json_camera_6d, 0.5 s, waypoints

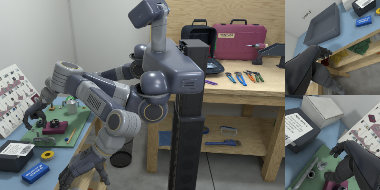R -512 152 1119, 0 91 42, -100 4 -8, 51, tips 15 14 125, 24 80 126, 6 80 125, -10 40 66, -21 40 59. L -163 257 674, 0 91 42, 100 -3 8, 96, tips 15 12 123, 21 -106 124, 4 -106 125, -13 -107 122, -28 -104 102. Base. Camera 699, 1 -91 -42
{"right": {"position": [-0.512, 0.152, 1.119], "rotation": [0.085, 0.421, -0.903, -0.996, 0.037, -0.077], "gripper": 0.051, "thumb": [0.015, 0.014, 0.125], "index": [0.024, 0.080, 0.126], "middle": [0.006, 0.080, 0.125], "ring": [-0.010, 0.040, 0.066], "little": [-0.021, 0.040, 0.059]}, "left": {"position": [-0.163, 0.257, 0.674], "rotation": [-0.086, -0.417, 0.905, 0.996, -0.032, 0.080], "gripper": 0.096, "thumb": [0.015, 0.012, 0.123], "index": [0.021, -0.106, 0.124], "middle": [0.004, -0.106, 0.125], "ring": [-0.013, -0.107, 0.122], "little": [-0.028, -0.104, 0.102]}, "base": [0.000, 0.000, 0.000]}

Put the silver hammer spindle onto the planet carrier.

{"right": {"position": [-0.513, 0.158, 1.120], "rotation": [0.086, 0.419, -0.904, -0.996, 0.035, -0.079], "gripper": 0.050, "thumb": [0.015, 0.016, 0.125], "index": [0.024, 0.077, 0.126], "middle": [0.006, 0.078, 0.125], "ring": [-0.010, 0.040, 0.066], "little": [-0.021, 0.040, 0.059]}, "left": {"position": [-0.163, 0.257, 0.674], "rotation": [-0.086, -0.417, 0.905, 0.996, -0.032, 0.080], "gripper": 0.096, "thumb": [0.015, 0.012, 0.123], "index": [0.021, -0.106, 0.124], "middle": [0.004, -0.106, 0.125], "ring": [-0.013, -0.107, 0.122], "little": [-0.028, -0.104, 0.102]}, "base": [0.000, 0.000, 0.000]}
